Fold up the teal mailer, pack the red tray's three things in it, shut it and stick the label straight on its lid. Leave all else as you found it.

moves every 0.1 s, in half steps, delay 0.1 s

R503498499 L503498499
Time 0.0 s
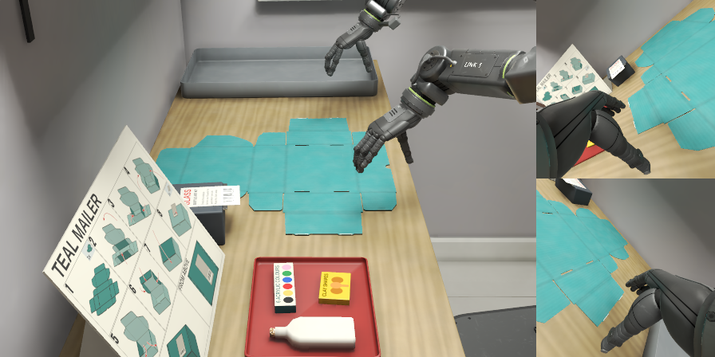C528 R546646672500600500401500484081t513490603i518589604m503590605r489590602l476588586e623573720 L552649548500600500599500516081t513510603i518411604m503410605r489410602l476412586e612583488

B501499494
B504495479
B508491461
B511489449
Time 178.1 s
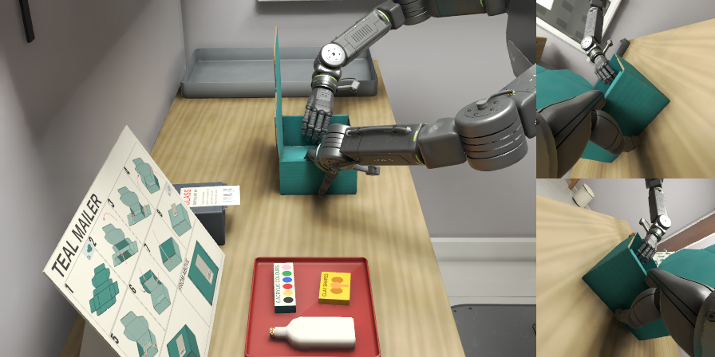C528 R525676637475595480499479402011t512529604i518552605m504553605r490554603l476560592e589614709 L524676577476595521499521402027t513481604i518441605m504441605r489440602l477438591e585615501

R498526499501500503500t501491501i500509500m500505500l501506500
Rt500495501l502505499
Rt500498500
Ri500499500l501500500
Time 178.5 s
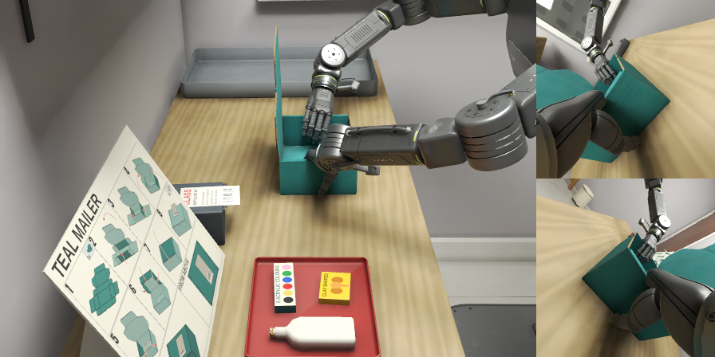C528 R525676637475595479498478402026t513521605i518561605m504559605r490560603l476567592e589614709 L524676577476595521499521402027t513481604i518441605m504441605r489440602l477438591e585615501

R498524499i500497500l500497500e497502497
R498518499l499495500
R498508499506500502500l499495500
R498496499514502503500
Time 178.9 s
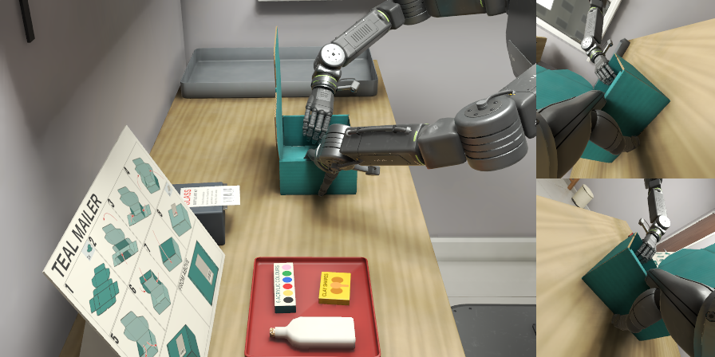C528 R525676637475595479499478402027t513520604i518560605m504559605r490560603l477566591e589614709 L524676577476595521499521402027t513481604i518441605m504441605r489440602l477438591e585615501

R497476497520500503500
R498454493527500503500
R498448493525500502500l500498500
R499462497
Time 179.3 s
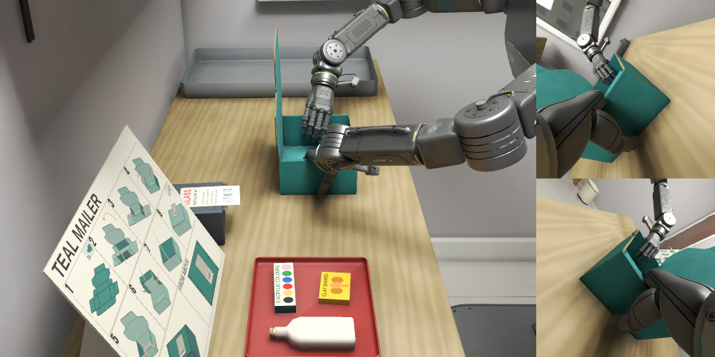C528 R525674636474596487499487401027t513520604i518559605m504559605r490560603l476563592e587608708 L524676577476595521499521402027t513481604i518441605m504441605r489440602l477438591e585615501

hold
R500494500504500499500
hold
hold
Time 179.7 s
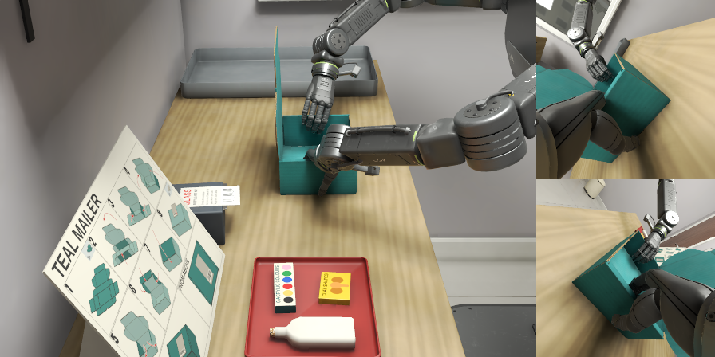C528 R525669637474596495498494400027t513520604i518559605m504559605r490560603l476561592e586602708 L524676577476595521499521402027t513481604i518441605m504441605r489440602l477438591e585614501

hold
R499462502499504496500e503472505 L501520498499500504500
R498426506496510492500e508456509 L499514497498500506500
R499414515487518489500 L500502500492500506500
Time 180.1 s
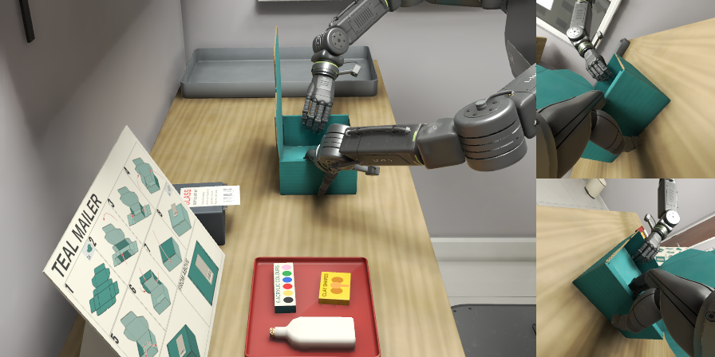C528 R525668637474596495498495400027t513520604i518559605m504559605r490560603l476561592e586601708 L524676577476595521499521402027t513481604i518441605m504441605r489440602l477438591e585614500

R501430522478524484500 L500482500484500505500
R501452528470528482500 L501442504475500504500
R502464532464530482500 L502402501472498503500
R503470535462530481500 L508378477473492497500e498398487
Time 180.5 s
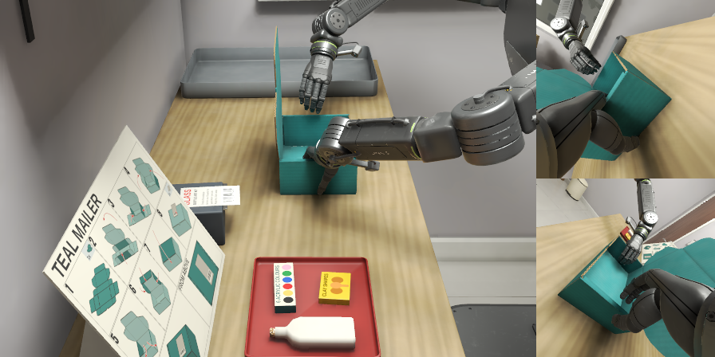C528 R524656639481598489486486402027t513520604i518559605m504559605r490560603l476561592e590596712 L523674576475596515498515401027t513481604i518441605m504441605r489440602l477438591e584610500

R506474534462530481500 L512382445477484492500
R504478533464530482500 L513408411487472487500
R504482531464530482500 L510436387494464485500
R504482531462530481500 L509462380501456485500
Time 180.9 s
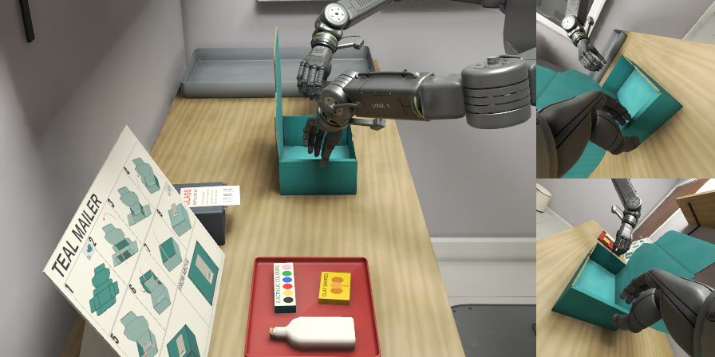C528 R525651644488595471467469411027t513520604i518559605m504559605r490560603l476561592e596600717 L525656570476597500506502400027t513481604i518441605m504441605r489440602l477438591e586595496

R504482533462530481500 L507478386504452489500e566490448
R504482533462530481500e541538522 L503488396505450491500e560492455
R504484533464530482500e540546518 L503494404504450493500
R504484533464530482500e543548517 L500498405506450494500
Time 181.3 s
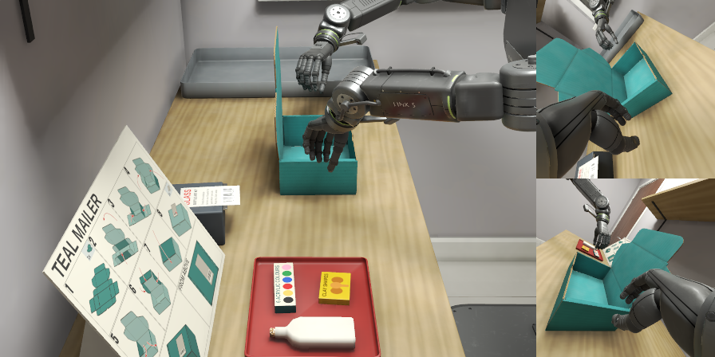C528 R525648648491589456452457423027t513520604i518559605m504559605r490560603l476561592e603604722 L526651553483599497527501404027t513481604i518441605m504441605r489440602l477438591e597593488

R503484535464532482500e542546514 L500500407506450496500
R504484533461532483500e545538515 L500500407506450496500
R502484530461530483500e540536511 L502500408504450495500
R503484528462530481500e539536509 L502500408504450495500
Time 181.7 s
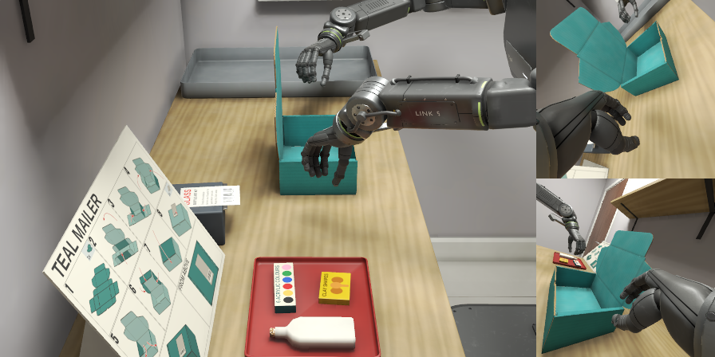C528 R526645653491578438433449445027t513520604i518559605m504559605r490560603l476561592e610611724 L526651536488599496556504417027t513481604i518441605m504441605r489440602l477438591e606593482

R501486523462530481500e536536506 L500500407504450495500
R499488521464530482500e535538503 L500500407506450496500
R498490518464530482500e532538500 L500500407506450496500
R496490513464530482500e528540497 L500500407504450495500
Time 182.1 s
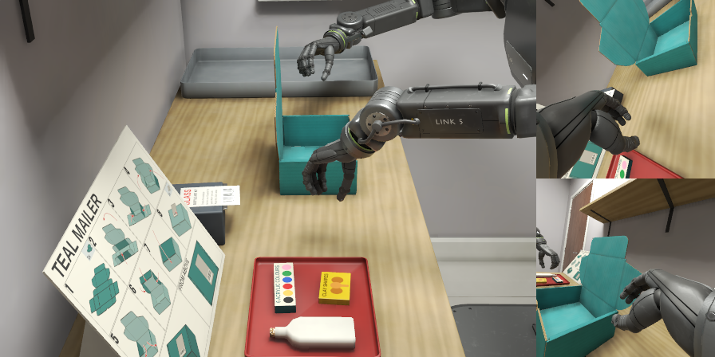C528 R525642657487565425421448469027t513520604i518559605m504559605r490560603l476561592e616617726 L526651521492600496577504436027t513481604i518441605m504441605r489440602l477438591e614594479

R492492510462530481500e525542494 L499500409504450495500
R490492505462532481500e522540492 L499500409504450495500
R489494501462532481500e518542489 L499502409504450495500
R487496496462532481500e513540487 L502514408504450495500
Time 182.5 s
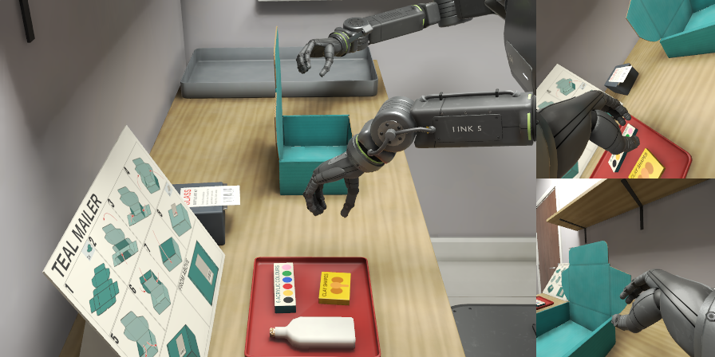C528 R524640659480551416412453493027t513520604i518559605m504559605r490560603l476561592e621623725 L525651506496600497591503459027t513481604i518441605m504441605r489440602l477438591e619595477

R484496490461530483500e505538485 L500532411504452495500
R481498487463530483500e498530487 L501564433504464495500
R479500482464530482500 L501586460501478496500
R477500480464530482500 L502574482
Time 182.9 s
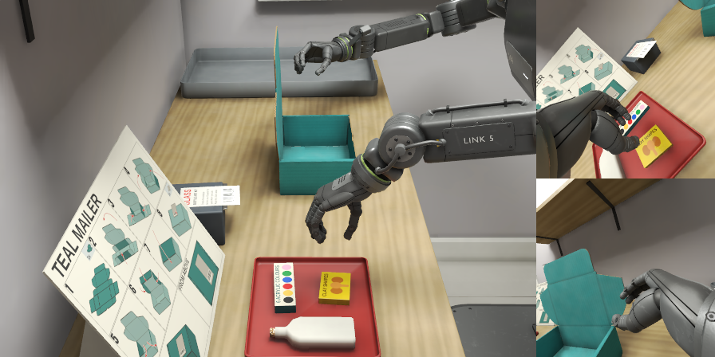C528 R521639657470535411408464517027t513520604i518559605m504559605r490560603l476561592e622629724 L525655492500600499599500484027t513481604i518441605m504441605r489440602l477438591e620596477

R477498480462530481500e475498492
R479500480462530481500e469492492 L503516499499498502500
R481498481464530482500e469492492
R488498485475522487500e475498492
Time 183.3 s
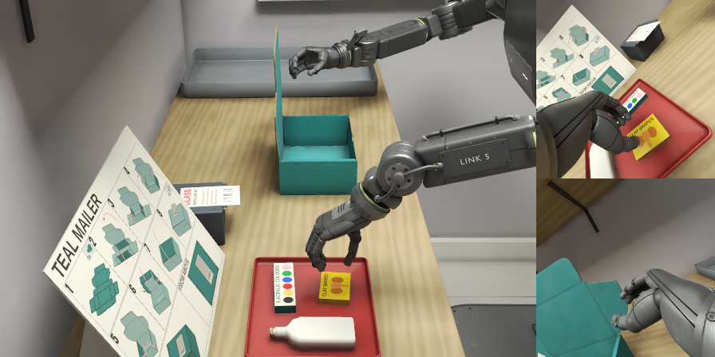C528 R517639654459523412409478536027t513520604i518559605m504559605r490560603l476561592e619629722 L525665490501600500599499489027t513481604i518441605m504441605r489440602l477438591e619597477

Re485498495
R499500497
hold
hold
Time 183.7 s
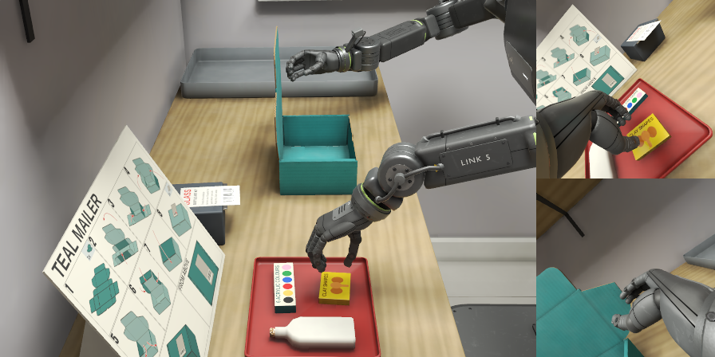C528 R514639652451514414413489548027t513520604i518559605m504559605r490560603l476561592e616629721 L525665490500600500599500489027t513481604i518441605m504441605r489440602l477438591e619597477

hold
hold
hold
R503496503 L504498501
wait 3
L501498503
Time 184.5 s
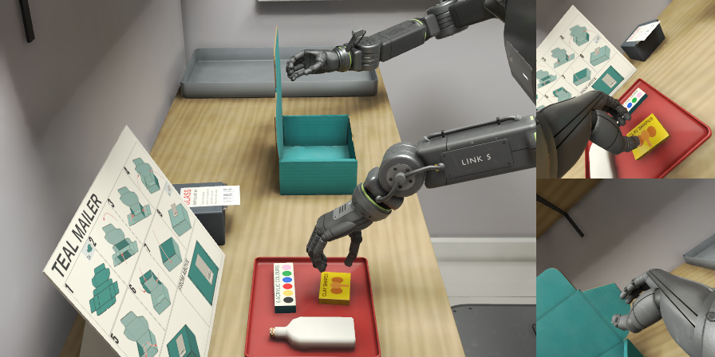C528 R514638652451514414413490548027t513520604i518559605m504559605r490560603l476561592e616628722 L525665490500600500599500489027t513481604i518441605m504441605r489440602l477438591e619597477

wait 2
Lt500501500i500499501
Lt500507501i500491502m500495501r501505498l500501500
Lt500517501i501481501m500485501r501519487l502512497
Lt500525500i502475499m501476501r502527469l505524485
Lt500523498m502475499r502520461l506527467
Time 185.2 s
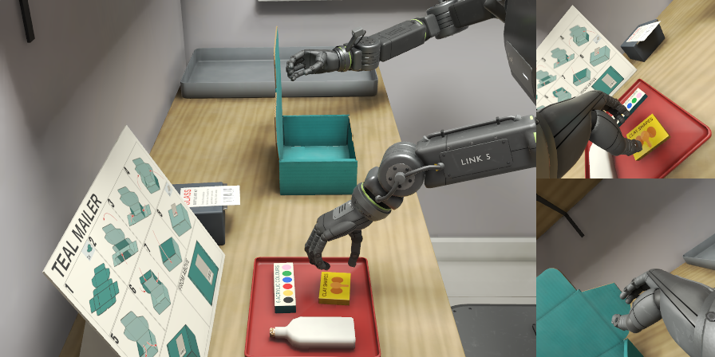C528 R514638652451514414413490548027t513520604i518559605m504559605r490560603l476561592e616628722 L525665490500600500599500489049t513491606i518427607m504432607r490453595l478446590e619597477

Li501488497r501507468l503516464
Lr500500485
Lr500500496l500500492
Lr500500498l500500498
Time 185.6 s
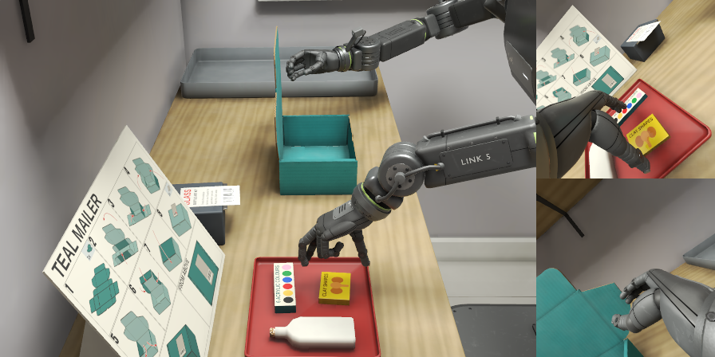C528 R514638652451514414413490548027t513520604i518559605m504559605r490560603l476561592e616628722 L525665490500600500599500489081t513510604i520414605m505411606r491467558l482467552e619597477

L504510501t500495501i500504500m500505500r500499497l500500498
L503530503t500490501i500503500m500510500
L503546503t500492501i500502500
L503552503t500495500i501498499m500504500
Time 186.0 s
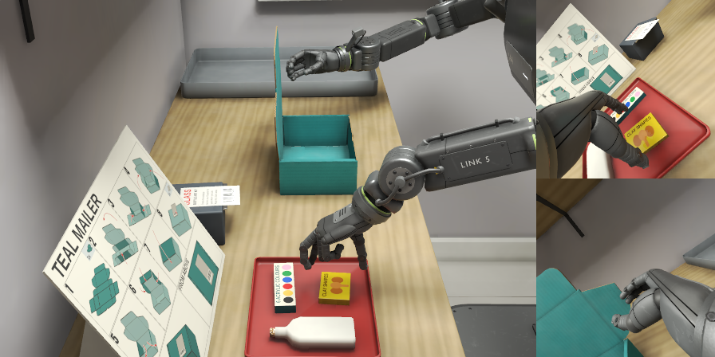C528 R514638652451514414413490548027t513520604i518559605m504559605r490560603l476561592e616628722 L526667490500600500599500489072t513503605i519420607m505418605r491466555l482467550e618598477

L503548503i501497498m500502500
L503540503500502500500i501496498
L504532501t500496501i500495499m500503500
L504526501t499500500i500494498m500501500
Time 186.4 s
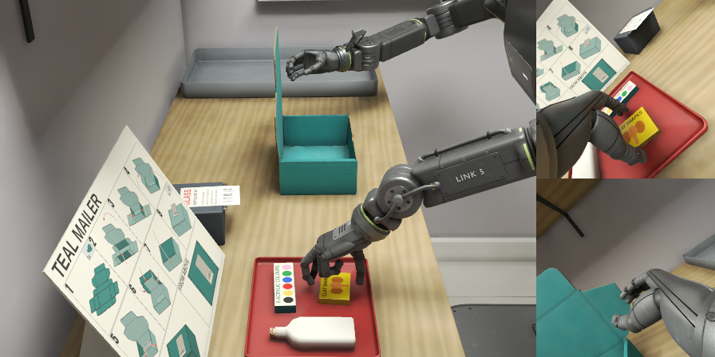C528 R514638652451514414413490548027t513520604i518559605m504559605r490560603l476561592e616628722 L526675491500600500599500489067t513500604i520420607m505421605r491466555l482467550e616599478

L502518501t500501500i500498499
Li500500499m500499500
L502504501i500499499
hold
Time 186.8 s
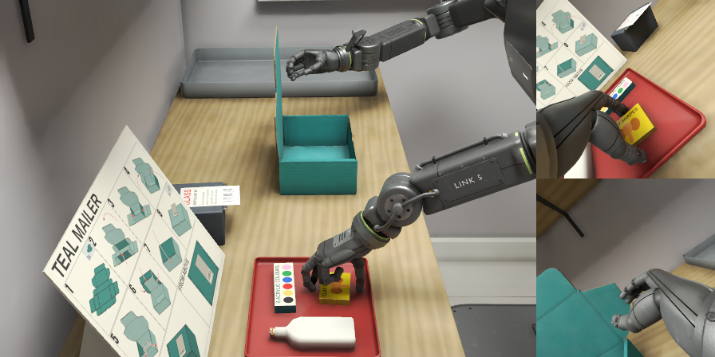C528 R514638652451514414413490548027t513520604i518559605m504559605r490560603l476561592e616628722 L526678491500600500599500488067t513500605i519420607m505422605r491466555l482467550e615600479

Li500497498
Lt500499500i500494498m500501500
Lt500493501i500496499m500504500r500500499l500500499
Lt500488501i500499500m500506500r500500497l501500498
Lt500487500i500501500m500507500
Ll501500498
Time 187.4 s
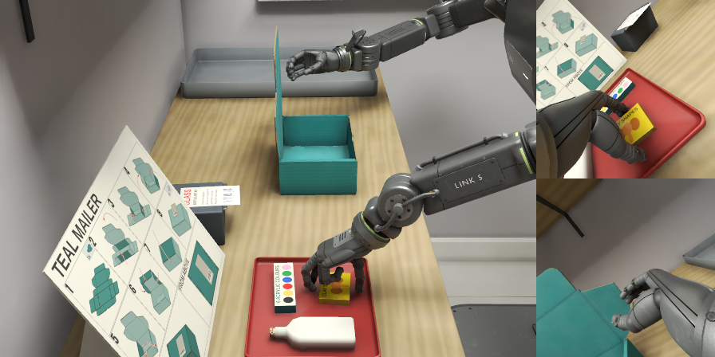C528 R514638653451514414413490548027t513520604i518559605m504559605r490560603l476561592e616628722 L526678491500600500599500488064t513498605i519418607m505424605r491466554l482467549e615600479

Lt501490499i500503500m500504499r500500498l501500498
Lt501490499i500505500m500505499r500500498
Lt501491499i500506500m500505500r500500498l500500498
Lt500490499i500506500m500506500r500500498l500500498
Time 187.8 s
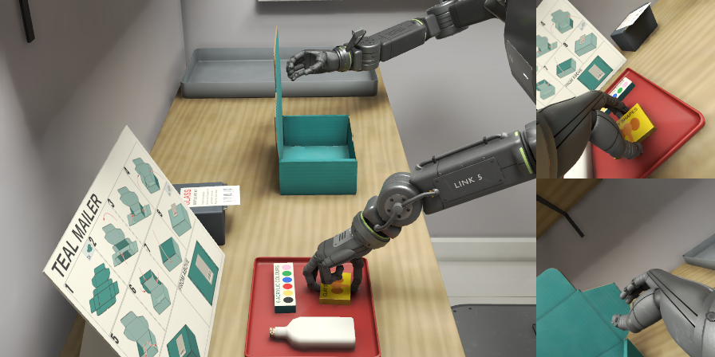C528 R514638653451514414413490548027t513520604i518559605m504559605r490560603l476561592e616628722 L526678491500600500599500488052t513490605i519421607m505430604r492466552l483467547e614600479

Lm500508499r500500498
L503500499t500490499i500505500r500500498l500499498
L503496497m500509499r500499498
L501488496
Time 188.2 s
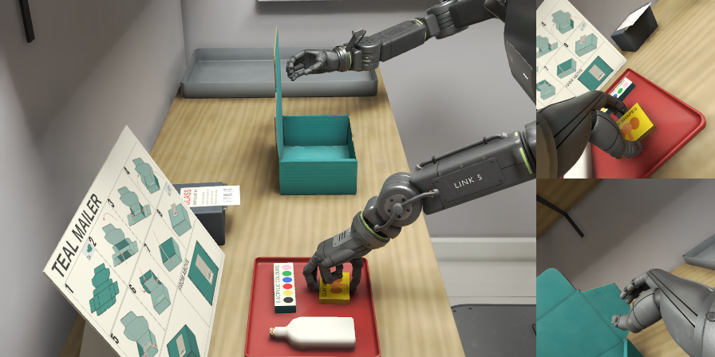C528 R514638653451514414413490548027t513520604i518559605m504559605r490560603l476561592e616628722 L526678491500600500599500488048t513488604i519425606m505430605r492466549l482467544e615600479

L503478499
L499448502500502500500i500503500r500499499l500499499
R504498501 L498410506500506500500
L493384521500514500500
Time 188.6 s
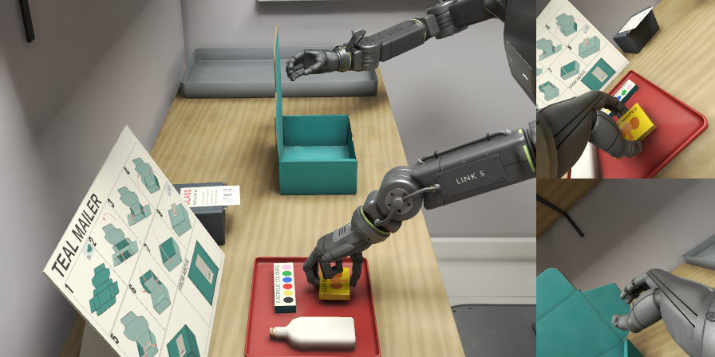C528 R514638652451514414413490548027t513520604i518559605m504559605r490560603l476561592e616628722 L526673491500600500599500488046t513488605i519428606m505430605r492465548l482466543e616599478

L489380545500528500500t499489498i500502499m500510498r499499499
L488402578500540500500e485478506
L493434609500546500500e473478512
L500462633500546500500
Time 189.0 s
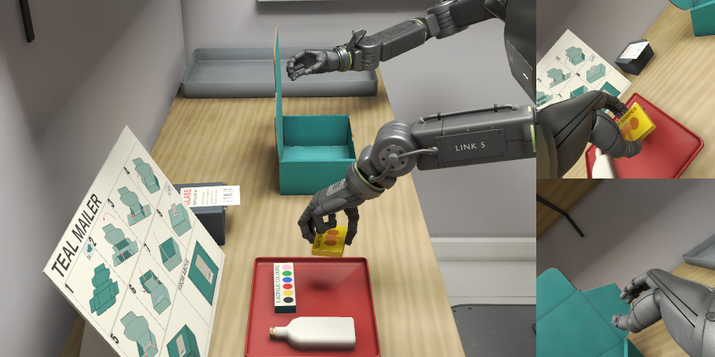C528 R515638652451514414413489548027t513520604i518559605m504559605r490560603l476561592e616628722 L524656498500600500596500473046t513488604i519429605m505431605r491464547l482465543e618597478

L504480645500546500500
L507486650500546500500
L508490651500546500500
L508492651500546500500e432486534
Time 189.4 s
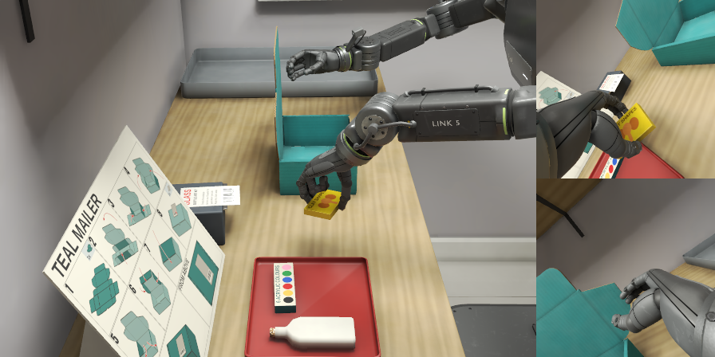C528 R514638652451514414413490548027t513520604i518559605m504559605r490560603l476561592e616628722 L523652521500600499586500449046t513488604i519429605m505431605r491464547l482465543e612594480

L508492651502546501500e430484538
L508492652502546501500
L508492652502546501500
L507494650501546498500
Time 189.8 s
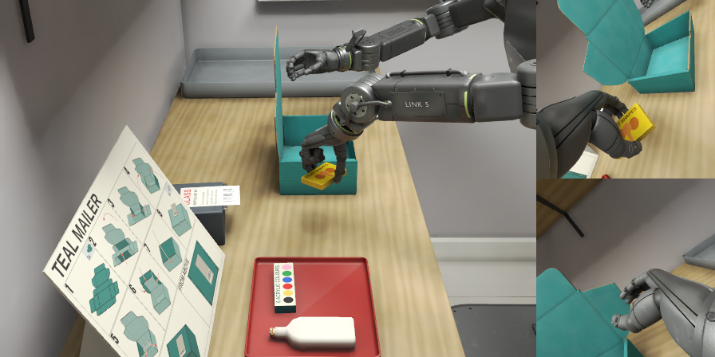C528 R514638652450514414413490548027t513520604i518559605m504559605r490560603l476561592e616628722 L524652545500600499571500429046t513488604i519429605m505431605r491464547l482465543e601592485

L505496649500546500500e416494569
L504500651502546501500e414496579
L502500651502544501500
L502500651502544501500
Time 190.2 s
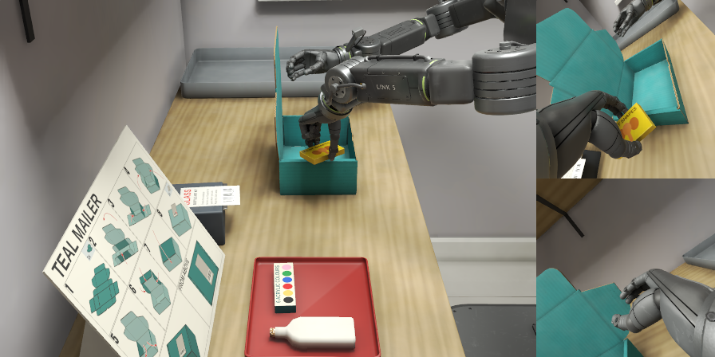C528 R514638652450514414413490548027t513520604i518559605m504559605r490560603l476561592e616628722 L524651569500600499550499413046t513488604i519429605m505431605r491464547l482465543e587590496

L502500651502544501500
L502500651502546501500e427520610
L502502651502546501500e432520621
L501504648502546501500
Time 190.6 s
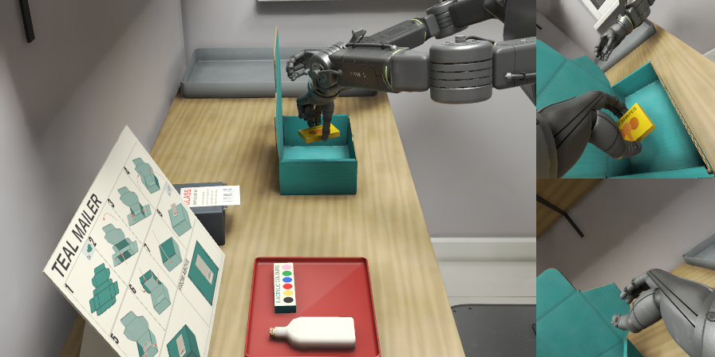C528 R514638653450514414413490548027t513520604i518559605m504559605r490560603l476561592e616628722 L524651593500600499527499404046t513488604i519429605m505431605r491464547l482465543e575592511

L502512646502544501500
L499536628502538501500
L497572598502530501500
L495602559e487570584
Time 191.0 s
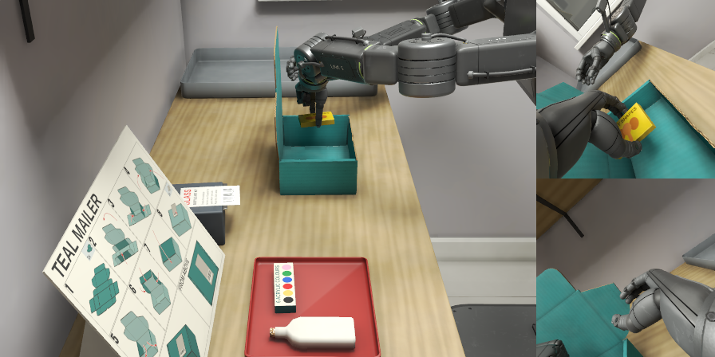C528 R514638653450514414413490548027t513520604i518559605m504559605r490560603l476561592e616628722 L523655616500600500504500400046t513488604i519429605m505431605r491464547l482465543e566597532

L495616528
L493606508499502502500
L496586501
L497558497
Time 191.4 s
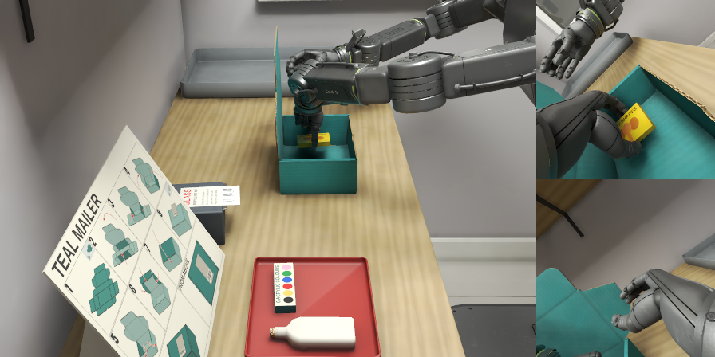C528 R514638653450514414413490548027t513520604i518559605m504559605r490560603l476561592e616628722 L522672622500600500498500400046t513488604i519429605m505431605r491464547l482465543e564608543

L501532498
hold
hold
L501500496
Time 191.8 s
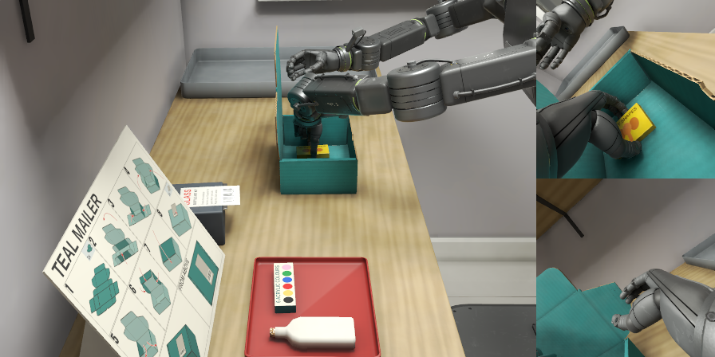C528 R514638653451514414413490548027t513520604i518559605m504559605r490560603l476561592e616628722 L522678622500600500498500400046t513488604i519429605m505431605r491464547l482465543e565613545

hold
Lt500492499i500501500m500508498
Lt500497500i500501500m500503500
Lt500501500i500499500m500499500
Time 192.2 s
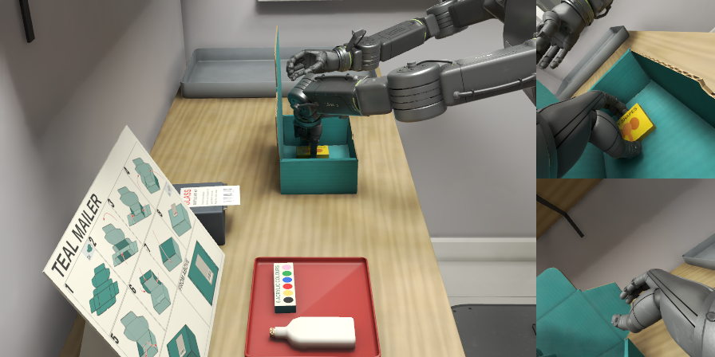C528 R514638653451514414413490548027t513520604i518559605m504559605r490560603l476561592e616628722 L522678622500600500498500400046t513488604i519429605m505431605r491464547l482465543e565613545

Lt500501500i500498500m500498500
Lt500501500i500497500m500498500
Lt500502500i500497500m500498500
Lt500503500i500497500m500497500
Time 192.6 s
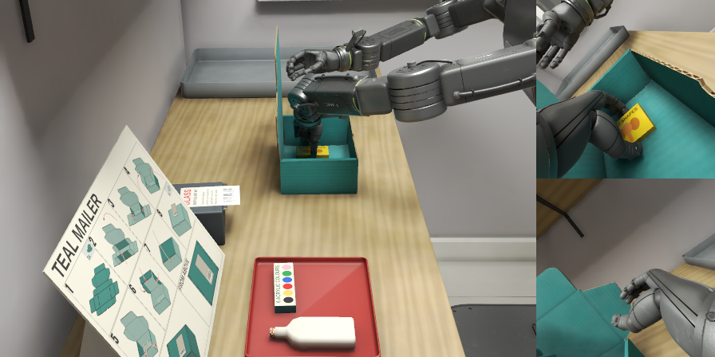C528 R514638653451514414413490548027t513520604i518559605m504559605r490560603l476561592e616628722 L522678622500600499498499400050t513490604i519427605m505428605r491464547l482465543e565613545

Li500499500
Li500501500
hold
L503490499
L507452498t500502500r500501503l500500502
L510406495e496444473
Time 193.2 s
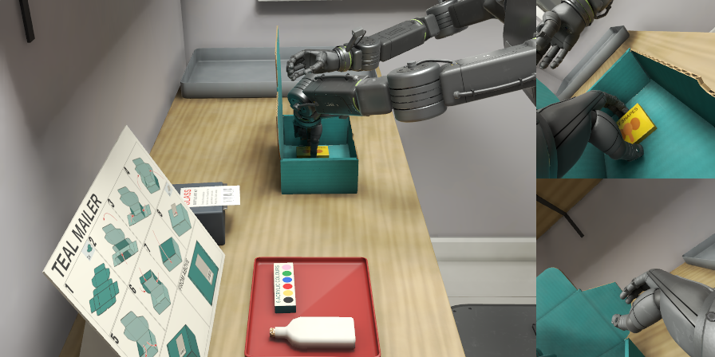C528 R514638653451514414413490548027t513520604i518559605m504559605r490560603l476561592e616628722 L522678622500600499498499400054t513493604i519426605m505426605r491464547l482465543e565613545

L514374484502496501500r500501503l500500502e495422458
L516368465500490500500m500501500r500501504l501502504e500414445
L515394429500478500500r500501504e512428413
L512428394500466500500r500501504l500500502e526438393
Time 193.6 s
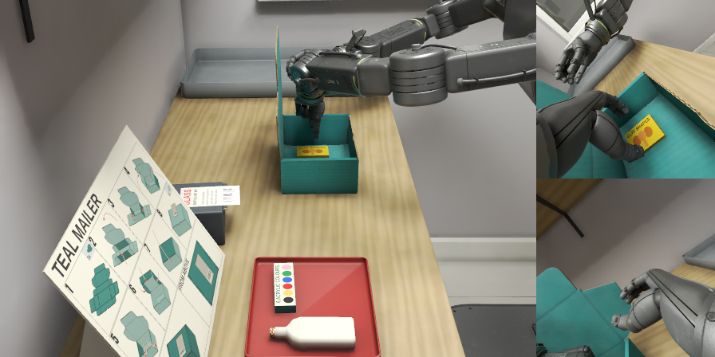C528 R514638653451514414413490548027t513520604i518559605m504559605r490560603l476561592e617628722 L523661620499600500500500400056t513494604i519426605m505426605r491466551l482466546e564602538

L509460368501456498500r500500502l500500501e542452375
L509480355501452498500r500500502l500500501e553460374
L508490351501448498500e562472377
L508492351501448498500l500500501e567474388
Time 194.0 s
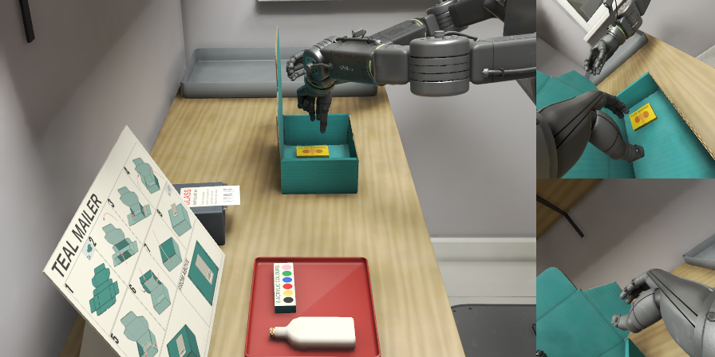C528 R514638653451514414413490548027t513520604i518559605m504559605r490560603l476561592e616628722 L524652602499600500521500402056t513495604i519426605m505427605r491466554l482467548e570593520

L508494351501448498500e574480394
L508494351501448498500l501500501e580486400
L504494349500448500500e581492411
L500494350498448499500e582496420
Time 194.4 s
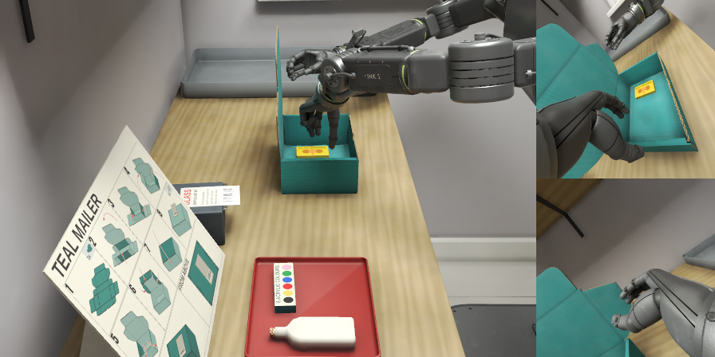C528 R514638653451514414413490548027t513520604i518559605m504559605r490560603l476561592e616628722 L525651581499600500545500411056t513495604i519426605m505427605r491466555l482467549e582589502

L490496353498448499500e575498434
L481496356498448499500e567504446
L470498357500448500500e556508458
L462498356498448499500e547506467
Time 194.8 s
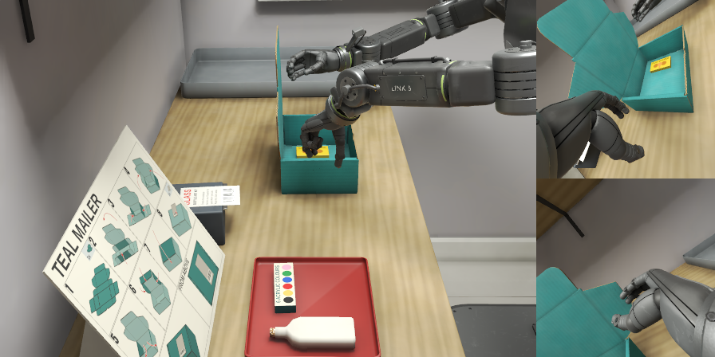C528 R515638652451514414413490548027t513520604i518559605m504559605r490560603l476561592e616628722 L524650554499600500571500430056t513495604i519426605m505427605r491466555l482467550e595589490

L459500358498450499500e535508476
L457500359498450499500e527504484
L454498360500448500500e518504489
L454498360500448500500e513500494
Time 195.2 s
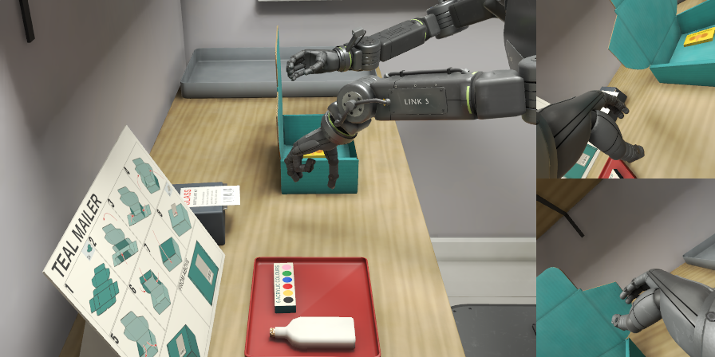C528 R514638652451514414413490548027t513520604i518559605m504559605r490560603l476561592e616628722 L518650532500600500588500452056t513495604i519426605m505427605r491466555l482467550e602590485

L454498360497448501500
L454500360497448501500
L455510363497448501500
L459528372498452499500
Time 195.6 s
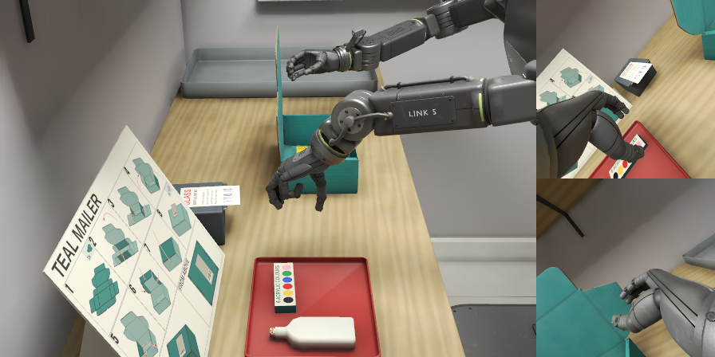C528 R514638652451514414413490548027t513520604i518559605m504559605r490560603l476561592e616628722 L510650509500600500598500480056t513495604i519426605m505427605r491466555l482467550e603591484

L469560405497466501500
L481586443497480501500
L494574475
L498546493499496502500
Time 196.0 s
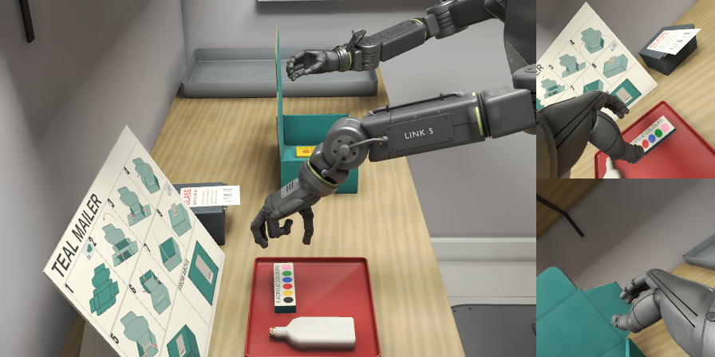C528 R514638652450514414413490548027t513520604i518559605m504559605r490560603l476561592e616628722 L505658492501600500600499501056t513495604i519426605m505427605r491466555l482467550e600594486

hold
hold
hold
hold
